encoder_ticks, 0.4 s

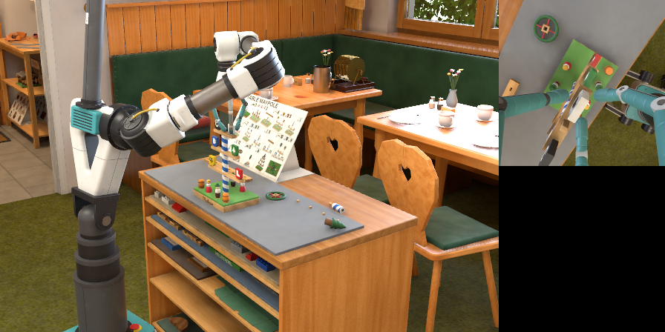R joints 139 43 -111 105 -63 90 67, 479 -133 1043, 5 -1 -100, -98 18 -5, 35, tips 0 -25 199, 20 12 199, -20 11 199. Torso joints 241. Base. Camera -986 -1655 1628, 68 66 -32, 70 -72 0
3625,2539,791,3244,1328,3075,2813,35,0,-25,199,20,12,199,-20,11,199,241,0,0,2048

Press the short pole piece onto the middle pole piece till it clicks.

3632,2537,795,3235,1336,3086,2810,42,0,-27,200,23,13,200,-24,14,199,241,0,0,2048
